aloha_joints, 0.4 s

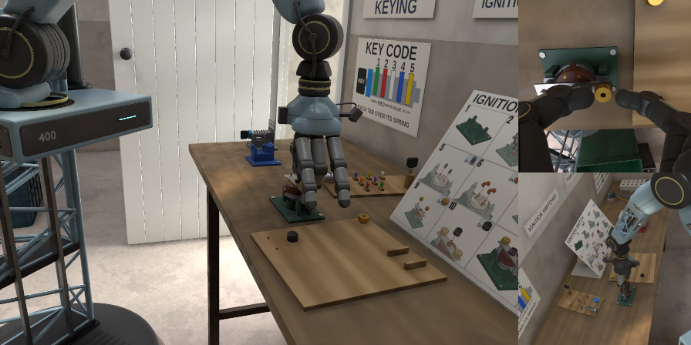R joints -31 31 -13 117 12 34 60, 596 199 77, -1 -1 -100, 64 -77 0, 23, tips 0 -24 158, 30 122 159, 0 22 161, -30 121 160. Torso joints 469. Camera 887 -555 376, -44 83 -33, 88 48 3
[-0.546, 0.539, -0.229, 2.040, 0.202, 0.597, 1.051, 0.15, 0.000, -0.024, 0.158, 0.030, 0.122, 0.159, 0.000, 0.022, 0.161, -0.030, 0.121, 0.160, 0.469]

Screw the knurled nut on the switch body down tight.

[-0.368, 0.529, -0.012, 2.039, 0.008, 0.587, 0.388, 0.15, 0.000, -0.024, 0.158, 0.030, 0.124, 0.157, 0.000, 0.022, 0.161, -0.030, 0.125, 0.157, 0.469]
